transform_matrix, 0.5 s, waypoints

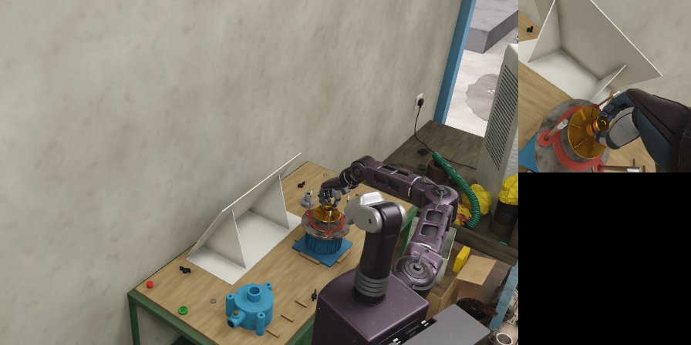R 562 -398 187, -1 -1 -100, 98 21 -1, 20, tips 11 25 104, 17 57 105, 4 57 104, -11 53 102, -23 55 92. Base. Camera -449 673 1238, 66 -51 -54, -59 -81 5
matrix: -0.208 0.978 -0.011 0.562 0.978 0.208 -0.006 -0.398 -0.003 -0.012 -1.000 0.187; gripper: 0.020; thumb: 0.011 0.025 0.104; index: 0.017 0.057 0.105; middle: 0.004 0.057 0.104; ring: -0.011 0.053 0.102; little: -0.023 0.055 0.092
base: 0.000 0.000 0.000

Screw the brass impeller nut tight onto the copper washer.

matrix: 0.741 0.671 -0.007 0.563 0.671 -0.741 0.005 -0.398 -0.002 -0.008 -1.000 0.188; gripper: 0.005; thumb: 0.015 0.038 0.100; index: 0.018 0.049 0.103; middle: 0.004 0.055 0.103
